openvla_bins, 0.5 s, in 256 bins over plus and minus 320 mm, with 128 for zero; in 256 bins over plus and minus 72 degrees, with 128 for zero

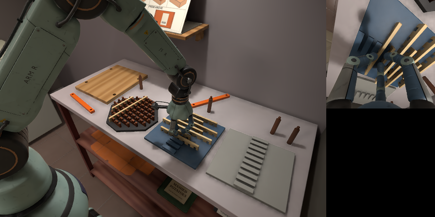R 62 87 757, 2 78 63, 60 -52 62, 19, tips 0 -17 147, 15 9 147, -15 9 147. Camera 1455, -3 -78 -63

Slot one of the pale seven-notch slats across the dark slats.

129 130 129 128 129 130 33 128 128 128 128 128 128 128 128 128
